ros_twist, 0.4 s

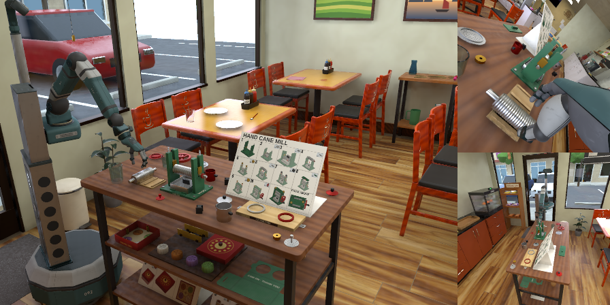R 290 -550 96, -1 -1 -100, 39 -92 0, 55, tips 15 12 124, 24 82 125, 6 82 125. Base. Camera -363 -2388 878, 51 78 -36, 84 -55 -2

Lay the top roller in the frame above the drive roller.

twist: {linear: {x: 0.005, y: 0.006, z: -0.002}, angular: {x: 0.00, y: 0.00, z: 0.00}}
gripper: {position: 0.055}
thumb: {thumb_x: 0.000, thumb_y: 0.000, thumb_z: 0.000}
index: {index_x: 0.000, index_y: 0.000, index_z: 0.000}
middle: {middle_x: 0.000, middle_y: 0.000, middle_z: 0.000}
cmd_vel: {linear: {x: 0.000, y: 0.000}, angular: {z: 0.000}}
